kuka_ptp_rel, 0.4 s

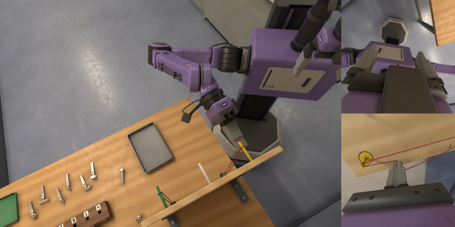R joints 141 80 77 120 96 53 83, 499 -213 315, 73 61 -30, -23 -19 -95, 0. L joints 159 4 80 65 39 -150 131, 292 -34 378, 0 0 -100, 0 -100 0, 94. Torso joints 591. Camera 700 -307 851, -44 -17 -88, -18 98 -10

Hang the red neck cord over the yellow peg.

R: PTP_REL {A1 0.35, A2 0.69, A3 0.20, A4 0.37, A5 0.10, A6 0.69, A7 -0.36}
R: GRIP(16.1)
